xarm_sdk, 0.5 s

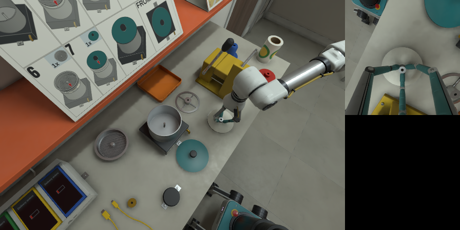R 460 -321 19, 0 -1 -100, 100 -9 0, 20, tips 0 -16 200, 14 8 200, -14 8 200. Camera 508 110 725, 20 -40 -89, -84 -53 5
arm.set_servo_cartesian([460.0, -321.3, 19.5, 179.8, 0.3, 85.1])
arm.set_gripper_position(95)
arm.move_thumb(0.0, -16.2, 199.5)
arm.move_index(14.0, 7.9, 199.6)
arm.move_middle(-14.1, 8.1, 200.3)

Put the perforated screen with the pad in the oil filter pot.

arm.set_servo_cartesian([459.0, -321.3, 35.3, 180.0, 0.1, 85.1])
arm.set_gripper_position(3)
arm.move_thumb(0.0, -2.2, 194.9)
arm.move_index(-4.8, -2.4, 192.3)
arm.move_middle(5.4, -3.3, 192.6)
